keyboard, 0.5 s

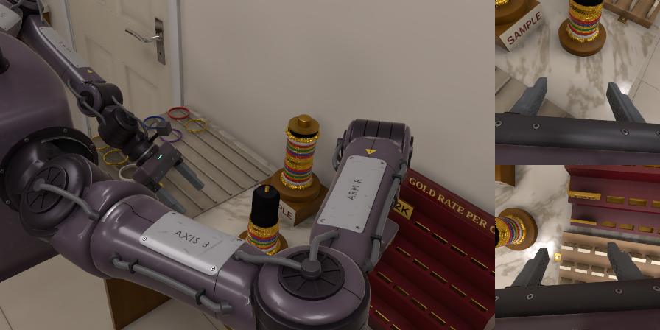R 204 629 586, 2 96 28, 78 16 -60, 78. L -95 706 800, 71 64 -27, -36 0 -93, 80. Base. Camera 797, 3 61 79, 100 -5 0

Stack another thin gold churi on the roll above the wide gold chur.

L> a107 f8 w58 q2
